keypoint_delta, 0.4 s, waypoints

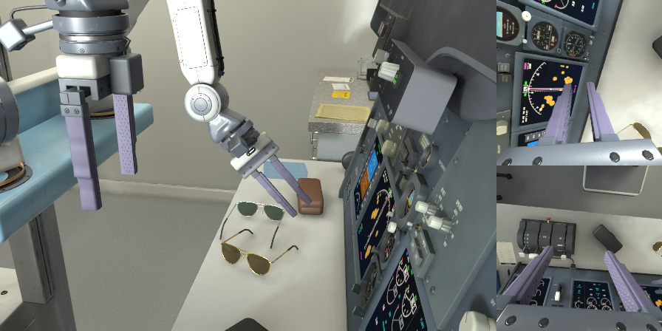R -148 204 452, 0 100 0, 18 0 98, 80. L 91 375 724, 66 72 -21, -75 64 -19, 22. Camera 621, 0 38 92, 100 0 0

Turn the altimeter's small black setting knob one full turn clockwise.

R500500500500500500500500500 L535575446573412478541427530
